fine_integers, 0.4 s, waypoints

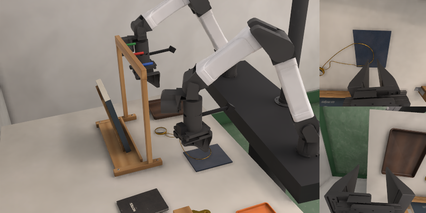R 398 -301 82, -4 -4 -100, -6 100 -4, 75. L 347 173 50, 0 0 -100, -22 98 0, 22. Camera 687 1090 753, -19 -85 -49, -97 24 -5
39841,-30066,8172,967,-31018,563,7500,34736,17251,5045,3422,-31226,67,2245

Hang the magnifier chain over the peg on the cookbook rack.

39841,-30065,8173,967,-31018,564,7500,34185,17327,1694,4016,-31058,-125,2245
